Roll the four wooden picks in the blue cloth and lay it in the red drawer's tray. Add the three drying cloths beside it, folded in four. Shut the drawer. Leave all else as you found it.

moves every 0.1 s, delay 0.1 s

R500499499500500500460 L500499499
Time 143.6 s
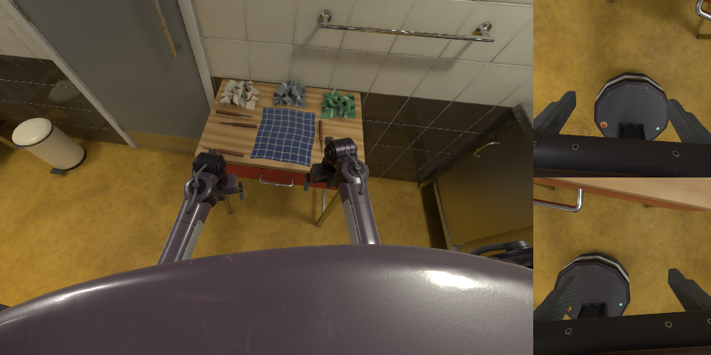C562 R549679337500600500599500512110e555625247 L463679325500600500599500512110e445624236

R498500500501498499460
R496502501502496498460
R494505501503493497460
R491507502504491496460
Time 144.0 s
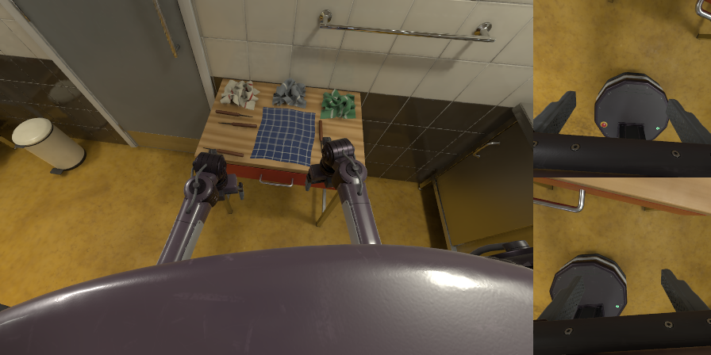C562 R547680338503600503598497518079e558625247 L463679325500600500599500512110e445624236

R489509503505489495461
R487510503506486495500
R486510504506485494500
R486510504506486494500
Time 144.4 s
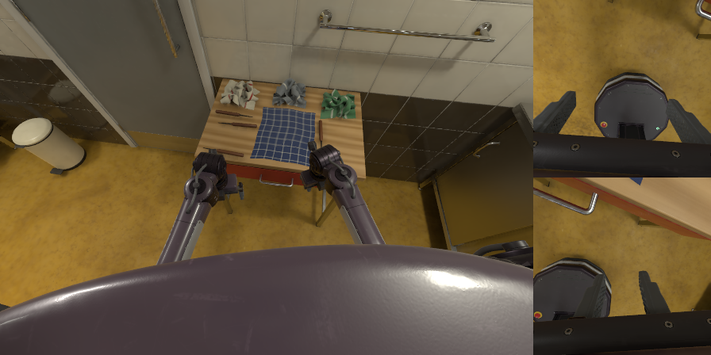C562 R542684340510599512592486537040e567624248 L463679325500600500599500512110e445624236

R486510504506486495500
R485509504506486495500
R485509504506486494500
R486509505506486494500
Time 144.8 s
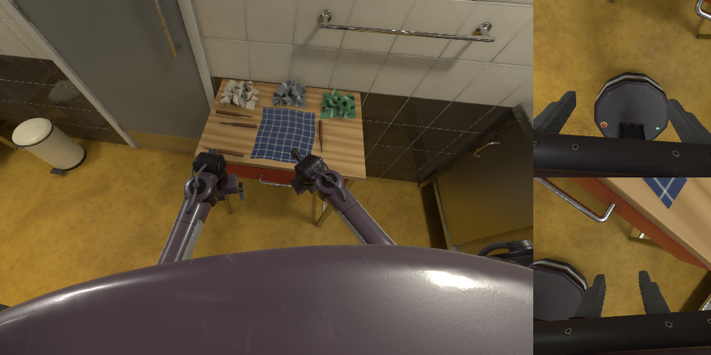C562 R535689342515596524580474554040e577621254 L463679325500600500599500512110e445624236

R486510504506486494500
R485510504506485495500
R485510504506485495500
R484509504506486494500
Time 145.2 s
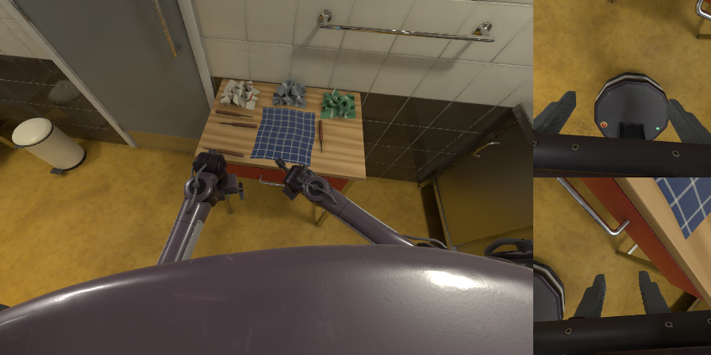C562 R529694344517592536564462567040e582617264 L463679325500600500599500512110e445624236

R485509504506486494500
R485509504506486494500
R485509504506486494500
R484509504506486495500
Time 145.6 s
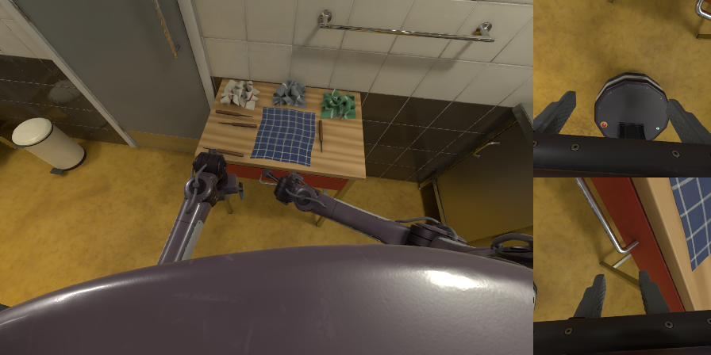C562 R523699346516586548544450575040e582614273 L463679325500600500599500512110e445624236

R484510504506485495500
R484510503506485494500
R485508503506487494500
R486507503505488495500
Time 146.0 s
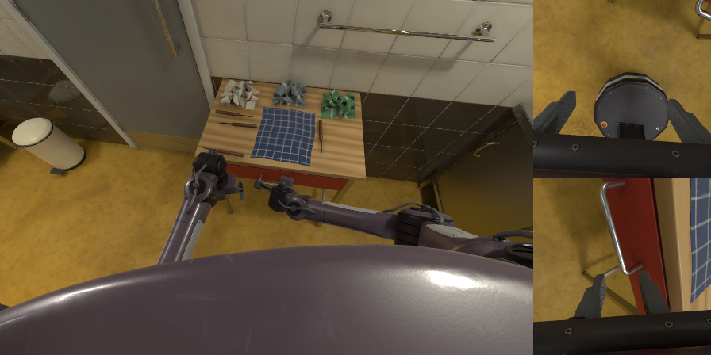C562 R516703348512580559522440577040e578612281 L463679325500600500599500512110e445624236

R489506503504490496500
R491504501503492497500
R495502500502495498500
hold
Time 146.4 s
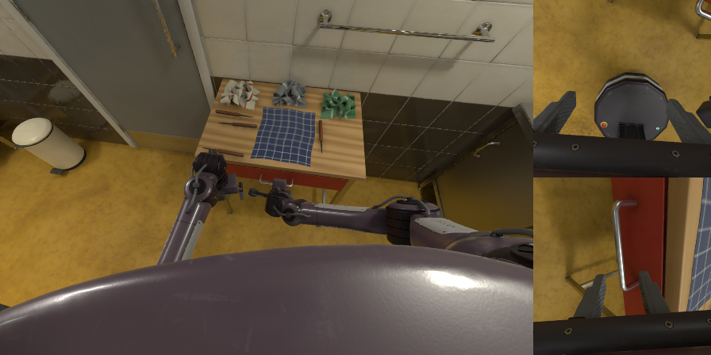C562 R512706349508577564510436576040e574612283 L463679325500600500599500512110e445624236

hold
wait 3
R500499498
hold
hold
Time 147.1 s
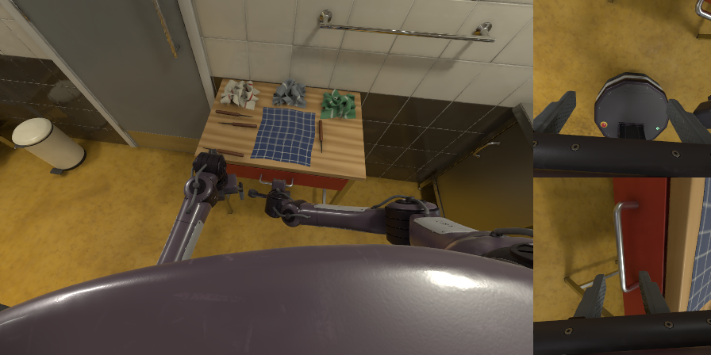C562 R512705349508577564510436576040e574612283 L463679325500600500599500512110e445624236

hold
R500501501
R501504504
R501507506
R501509507
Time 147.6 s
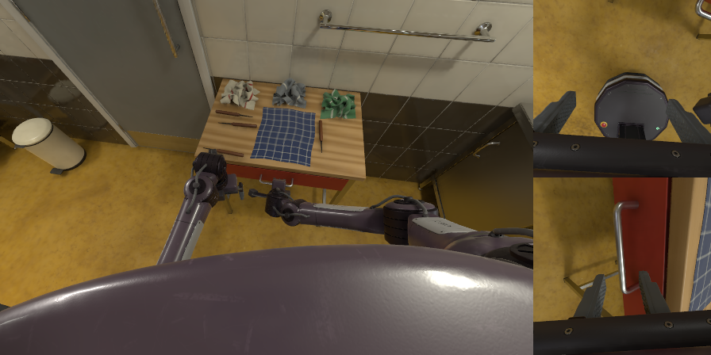C562 R512708351508577564510436576040e573612283 L463679325500600500599500512110e445624236

R501511509
R501512510
R502512510
R502511510
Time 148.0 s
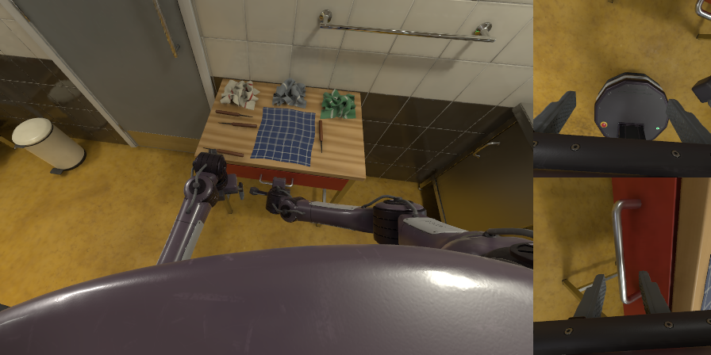C562 R513713355508577564510436576040e567613284 L463679325500600500599500512110e445624236

R501510509
R501509508
R501507506
R501505504
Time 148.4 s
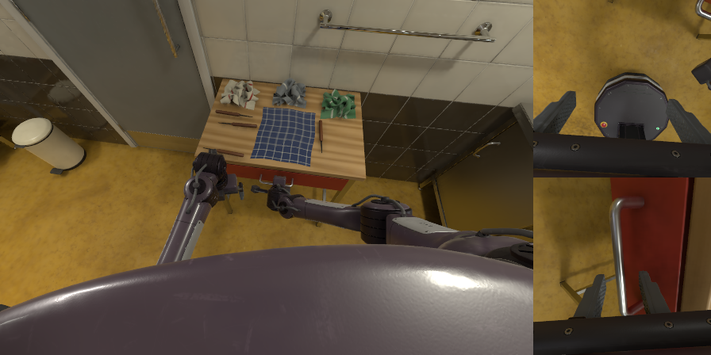C562 R513718359508577564510436576040e561614284 L463679325500600500599500512110e445624236

hold
hold
R500499499
hold
R500499499500500500460
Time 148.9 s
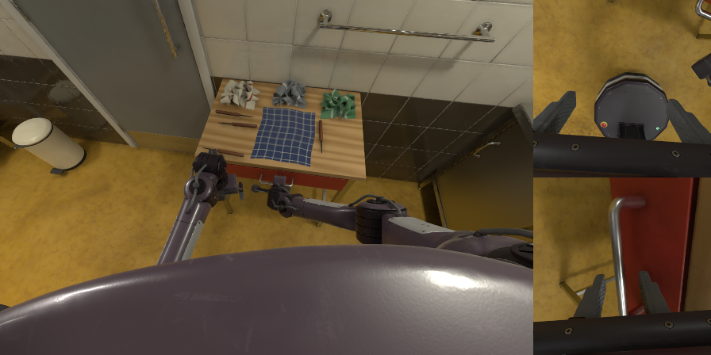C562 R513719360508577564510436576040e559614284 L463679325500600500599500512110e445624236

hold
R501500499501501500500
hold
hold
hold
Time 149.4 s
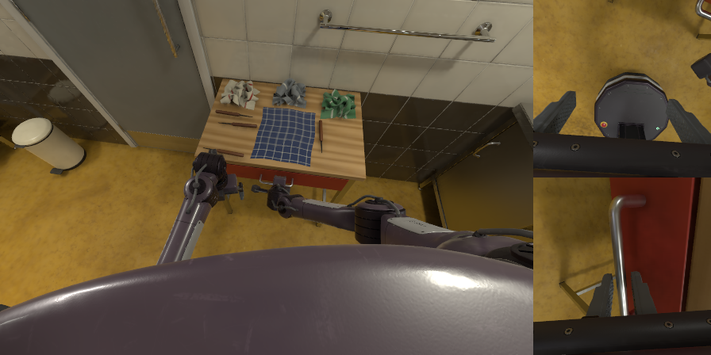C562 R514719360509576564510435576012e559614284 L463679325500600500599500512110e445624236

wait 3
R499498498
R499498496
R499498493
R498498491
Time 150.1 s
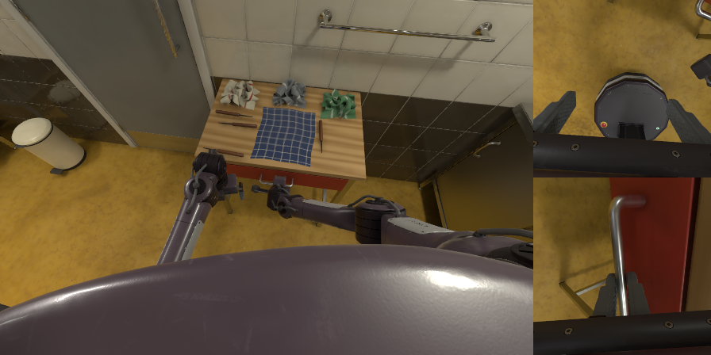C562 R513719359509576564510435576012e560614283 L463679325500600500599500512110e445624235

R498498492
R499498493
R499498492
R499498492
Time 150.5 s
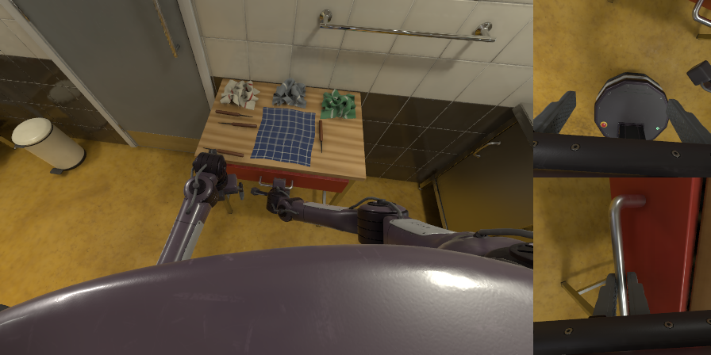C562 R513719356509576564510435576012e561614282 L463679325500600500599500512110e445624235

R499498492
R499498493
R499498493
R499498493
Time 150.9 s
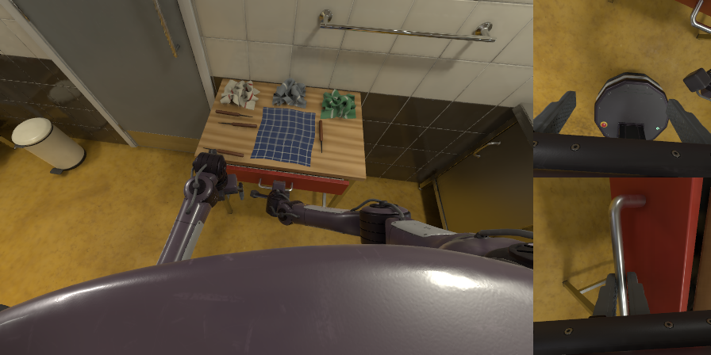C562 R513719354509576564510435576012e562615282 L463679325500600500599500512110e445624235

R499498492
R499498492
R499498493
R499498493
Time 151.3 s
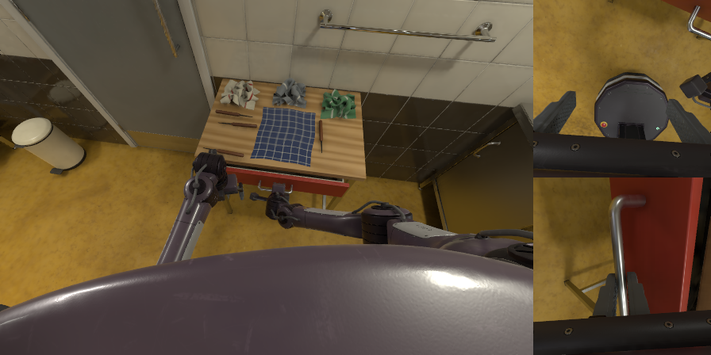C562 R512719351509576564510435576012e563615281 L463679325500600500599500512110e445624235

R499498493
R499498492
R499498492
R499498493
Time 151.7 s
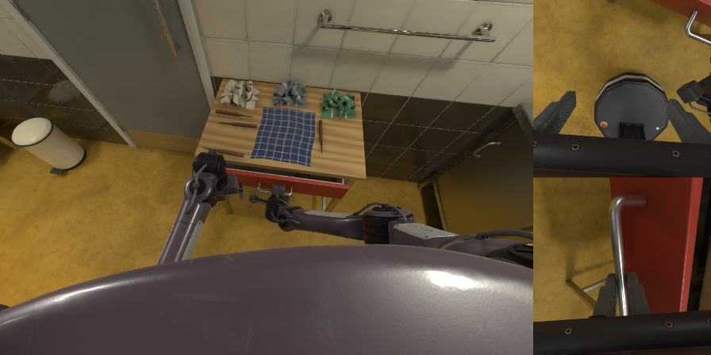C562 R512719349509576564510435576012e564615280 L463679325500600500599500512110e445624235

R499498493
R499498493
R499498492
R499498492
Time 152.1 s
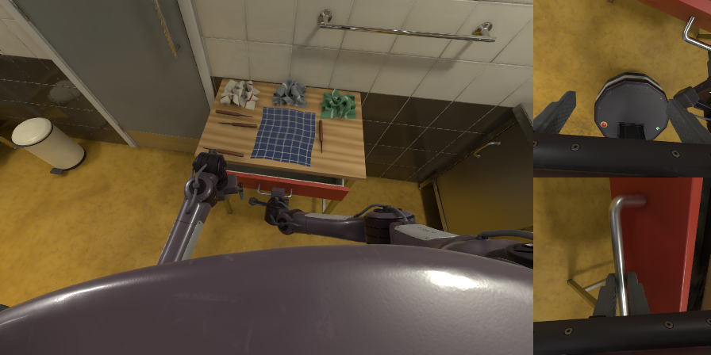C562 R512719347509576564510435576012e565616279 L463679325500600500599500512110e445624235

R499498493
R499498493
R499498493
R499498493
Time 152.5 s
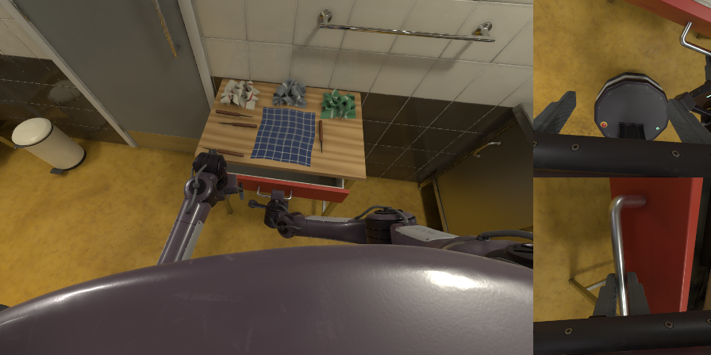C562 R511719344509576564510435576012e565616279 L463679325500600500599500512110e445624235

R500498493
R499498492
R499498492
R500498492
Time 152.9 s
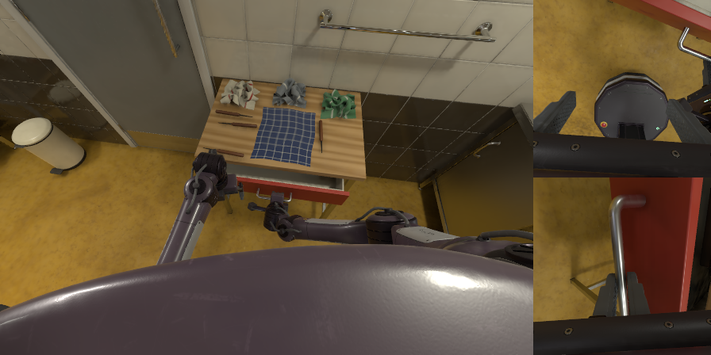C562 R511719342509576564510435576012e566616278 L463679325500600500599500512110e445624235

R500498493e503498502
R500498493
R500498493
R500498492
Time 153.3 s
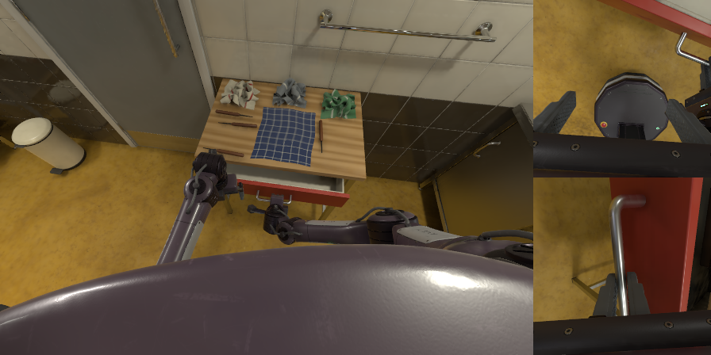C562 R511719339509576564510435576012e567616278 L463679325500600500599500512110e445624235

R500498492
R500498492
R500498493
R500498493
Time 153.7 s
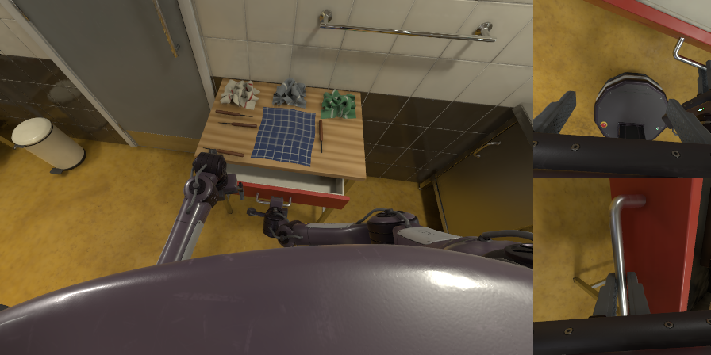C562 R510719337509576564510435576012e567616278 L463679325500600500599500512110e445624235

R500498492
R500498492
R500498492
R500498493
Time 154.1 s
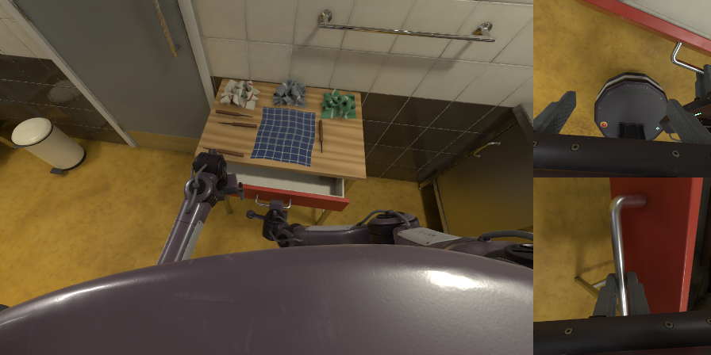C562 R510719334509576564510435576012e567616277 L463679325500600500599500512110e445624235

R500498493
R500498493
R500498492
R500498492
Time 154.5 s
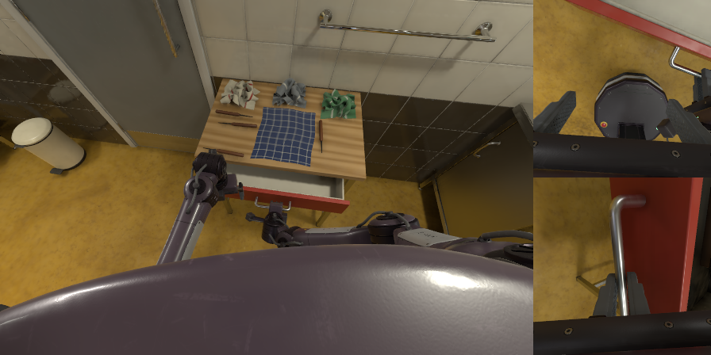C562 R510719332509576564510435576012e567617277 L463679325500600500599500512110e445624235

R500498492
R500498493
R500498493
R500498493
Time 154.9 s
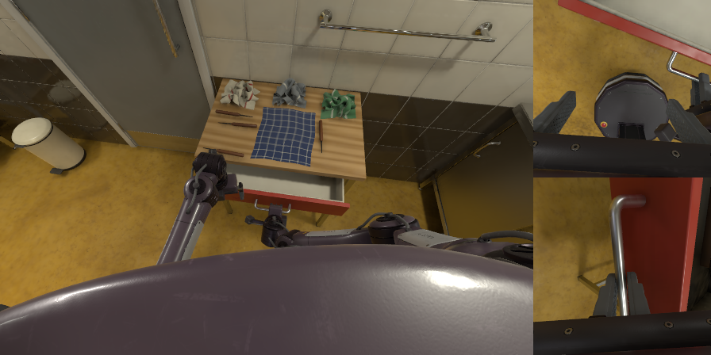C562 R509719329509576564510435576012e568617276 L463679325500600500599500512110e445624236

R500498492
R500498492
R500498492500500500500
R500498493
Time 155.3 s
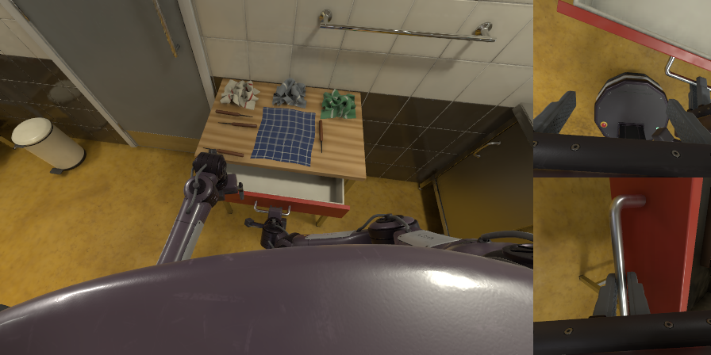C562 R509719327509576564510435576012e568617276 L463679325500600500599500512110e445624235

R500498492
R500498492
R500498492
R501498493
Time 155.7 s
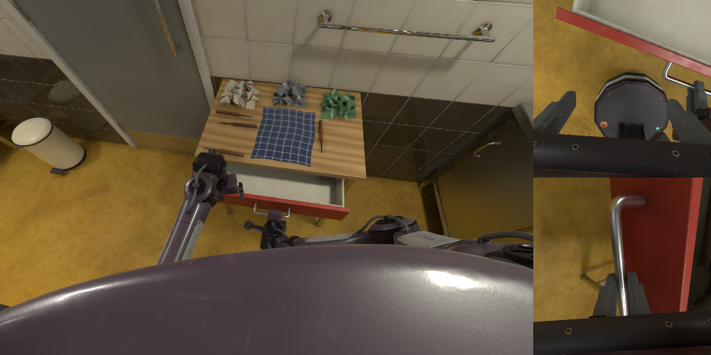C562 R509719324509576564510435576012e568617275 L463679325500600500599500512110e445624236

R500498492
R500498492
R500498492
R501498492
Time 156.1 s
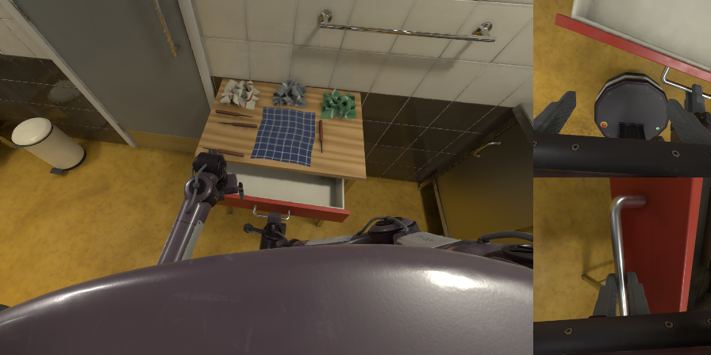C562 R508719322508576564510435576012e568618275 L463679325500600500599500512110e445624236

R501498492
R501498493
R501498493
R501498492
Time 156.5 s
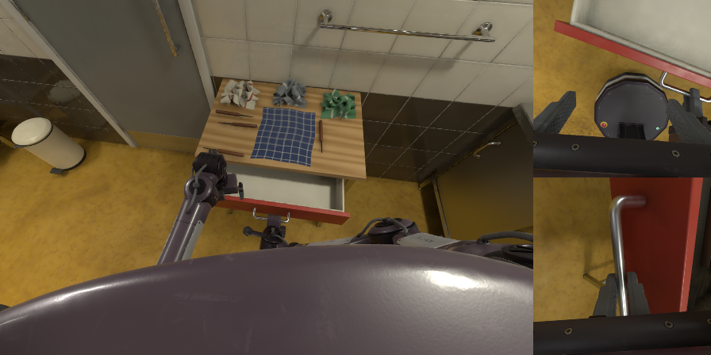C562 R508719320508576564510435576012e568618274 L463679325500600500599500512110e445624236

R501498492
R501498493
R501498493500500500500
R501498492
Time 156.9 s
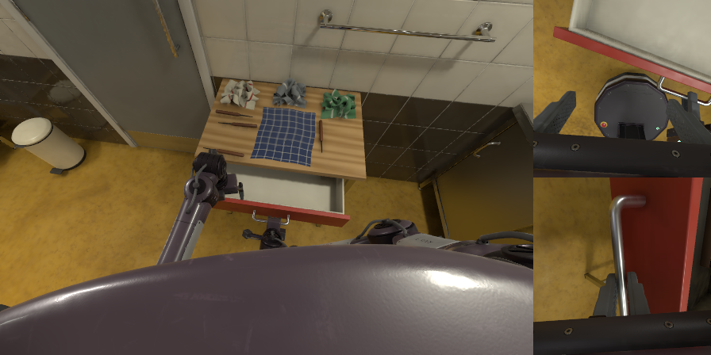C562 R508719317508576564510435576012e568618274 L463679325500600500599500512110e445624236

R501498492
R501498492
R501498492
R501498492
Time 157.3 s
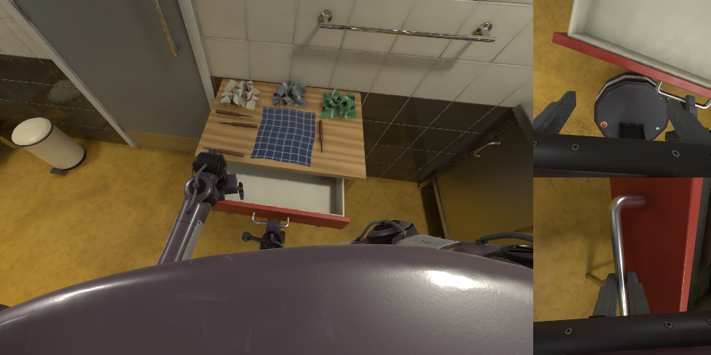C562 R507719315508576564510435576012e567618273 L463679325500600500599500512110e445624236

R501498492
R501498492
R501498492
R501498492
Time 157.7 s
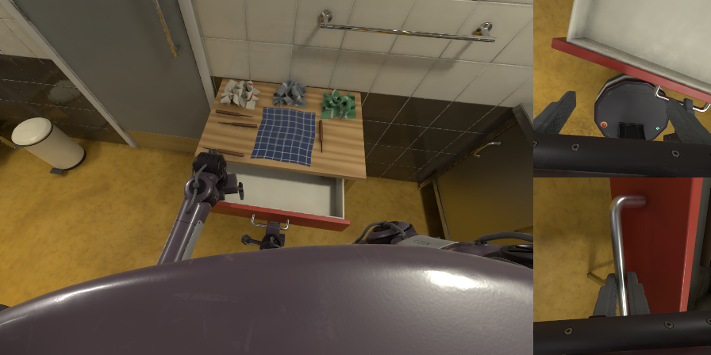C562 R507719312508576564510435576012e567619272 L463679325500600500599500512110e445624236

R501498492
R501498492
R501498492
R501498492
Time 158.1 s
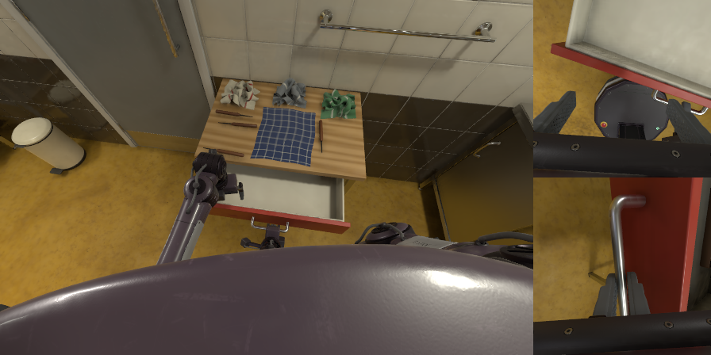C562 R507719310508576564510435576012e567619272 L463679325500600500599500512110e445624236

R501498492
R501498492499500500500
R501498492
R501498492500500500500
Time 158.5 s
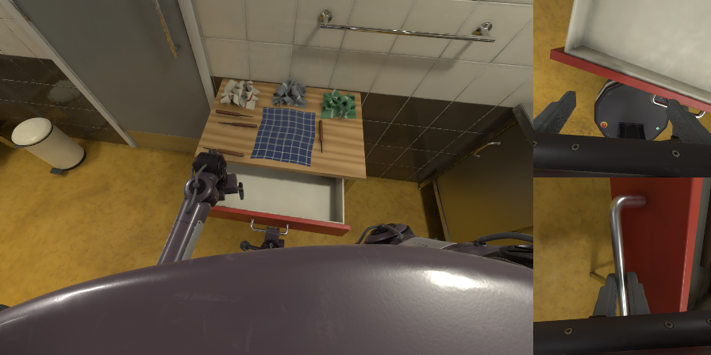C562 R506719307508577564510436576012e567619271 L463679325500600500599500512110e445624236

R501498492
R501498493
R501498493
R501498492
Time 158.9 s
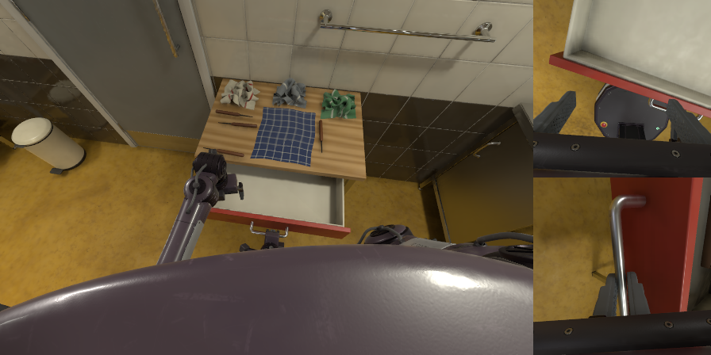C562 R506719305508577564510436576012e566619271 L463679325500600500599500512110e445624236

R501498492
R502498492
R502498492
R502498492
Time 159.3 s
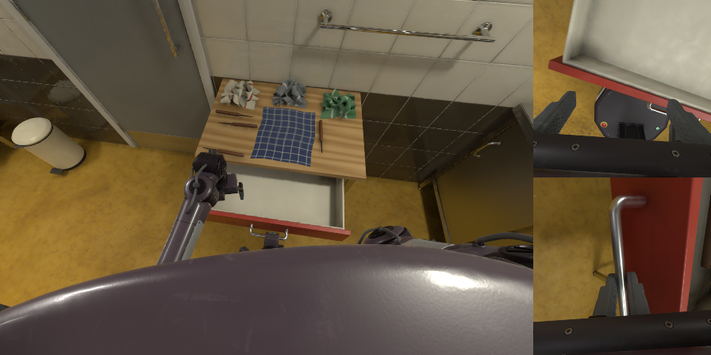C562 R506719303508577564510436576012e566620270 L463679325500600500599500512110e445624236

R502498492
R502498492
R502498492
R502498492
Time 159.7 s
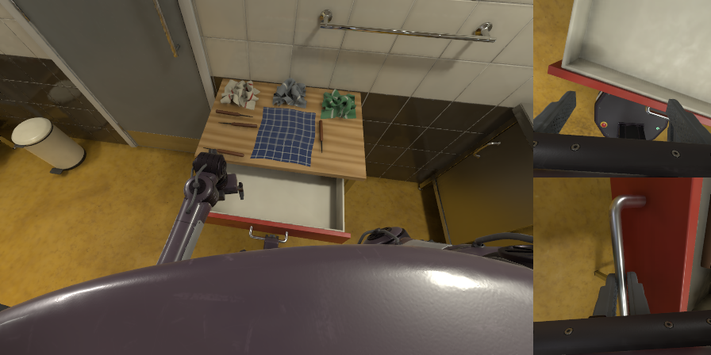C562 R505719300508577564510436576012e565620270 L463679325500600500599500512110e445624236

R502498492
R502497492
R502497492
R502497492e500499503
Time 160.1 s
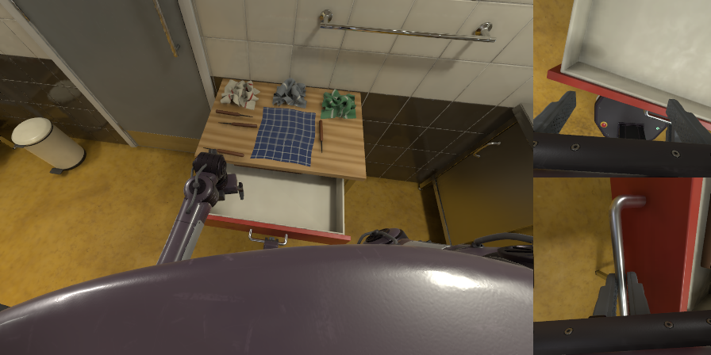C562 R505719297508577564510436576012e565620269 L463679325500600500599500512110e445624236

R502497493e500498503
R502497495
hold
hold
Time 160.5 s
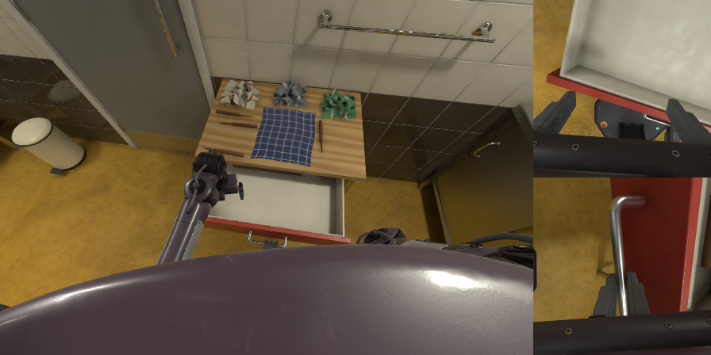C562 R505719296508577564510436576012e564620269 L463679325500600500599500512110e445624236

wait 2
R502498495
R502498493
R502498492
R502498492
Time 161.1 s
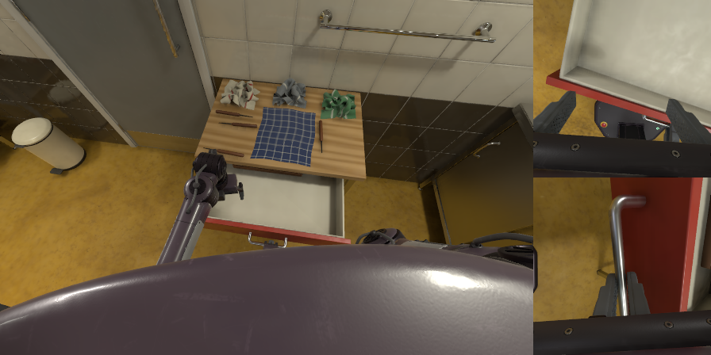C562 R505719294508577564510436576012e563620269 L463679325500600500599500512110e445624236

R502498492
R502498492501501500500
R502498492
R502498492
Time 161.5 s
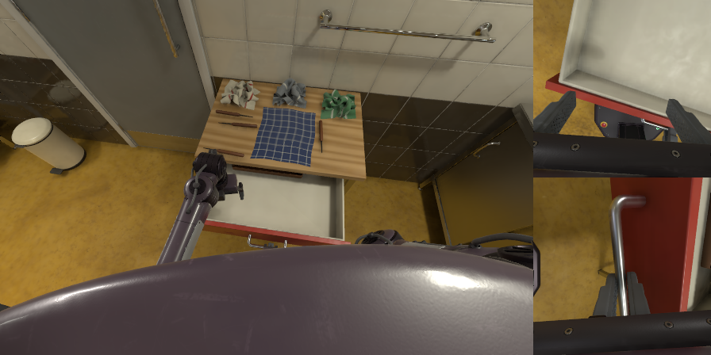C562 R504719292508576564510436576012e562621268 L463679325500600500599500512110e445624236

R502498493
R502498492
R501498492
R502498492
